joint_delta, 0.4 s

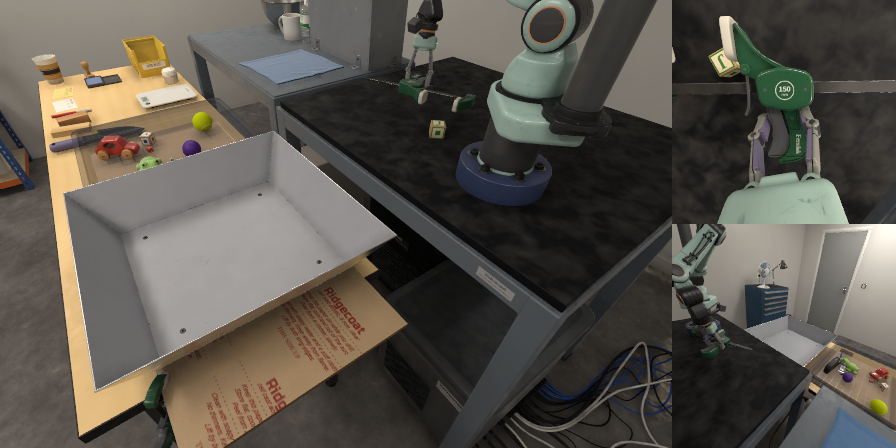R joints 33 51 -51 107 -58 35 -122, 181 -279 259, 6 26 -96, 99 -15 2, 37. Camera 214 648 581, 14 -73 -67, -98 -19 -1

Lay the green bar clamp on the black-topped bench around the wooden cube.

R503540509510524441480463
